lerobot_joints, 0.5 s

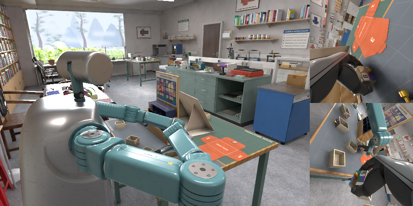R joints 96 62 -93 135 54 -58 21, 450 -179 131, 28 -19 -94, 57 82 0, 48, tips 15 15 124, 21 78 125, 4 78 125. L joints 78 4 -84 65 27 -93 61, 611 87 29, -6 42 -91, -99 -14 0, 61, tips 15 -10 125, 21 -87 126, 4 -85 125. Torso joints 285. Base. Camera 9 -743 628, 44 85 -30, 88 -47 -3
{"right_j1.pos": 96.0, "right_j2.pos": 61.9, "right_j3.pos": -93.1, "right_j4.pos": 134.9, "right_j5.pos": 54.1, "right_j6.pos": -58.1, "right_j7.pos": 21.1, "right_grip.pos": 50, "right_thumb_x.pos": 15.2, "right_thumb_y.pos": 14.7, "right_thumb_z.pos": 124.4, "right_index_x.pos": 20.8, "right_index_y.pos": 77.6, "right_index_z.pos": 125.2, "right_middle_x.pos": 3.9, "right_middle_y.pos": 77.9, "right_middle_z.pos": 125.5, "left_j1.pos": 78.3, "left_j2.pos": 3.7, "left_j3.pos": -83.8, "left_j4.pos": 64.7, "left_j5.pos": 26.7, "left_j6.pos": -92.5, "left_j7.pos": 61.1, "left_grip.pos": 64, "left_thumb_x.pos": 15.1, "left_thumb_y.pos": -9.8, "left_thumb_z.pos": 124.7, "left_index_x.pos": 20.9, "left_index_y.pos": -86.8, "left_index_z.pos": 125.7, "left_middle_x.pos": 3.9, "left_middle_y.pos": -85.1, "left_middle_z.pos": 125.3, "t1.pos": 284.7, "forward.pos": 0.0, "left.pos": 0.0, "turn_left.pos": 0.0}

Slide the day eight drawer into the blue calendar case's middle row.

{"right_j1.pos": 96.1, "right_j2.pos": 61.9, "right_j3.pos": -93.0, "right_j4.pos": 134.9, "right_j5.pos": 54.1, "right_j6.pos": -58.2, "right_j7.pos": 21.1, "right_grip.pos": 35, "right_thumb_x.pos": 16.6, "right_thumb_y.pos": 34.7, "right_thumb_z.pos": 121.3, "right_index_x.pos": 21.1, "right_index_y.pos": 65.4, "right_index_z.pos": 123.5, "right_middle_x.pos": 3.6, "right_middle_y.pos": 70.0, "right_middle_z.pos": 123.7, "left_j1.pos": 78.2, "left_j2.pos": 3.8, "left_j3.pos": -83.9, "left_j4.pos": 64.8, "left_j5.pos": 26.7, "left_j6.pos": -92.4, "left_j7.pos": 61.3, "left_grip.pos": 58, "left_thumb_x.pos": 15.2, "left_thumb_y.pos": -11.2, "left_thumb_z.pos": 124.8, "left_index_x.pos": 20.9, "left_index_y.pos": -82.4, "left_index_z.pos": 125.8, "left_middle_x.pos": 3.9, "left_middle_y.pos": -80.8, "left_middle_z.pos": 125.2, "t1.pos": 284.7, "forward.pos": 0.0, "left.pos": 0.0, "turn_left.pos": 0.0}
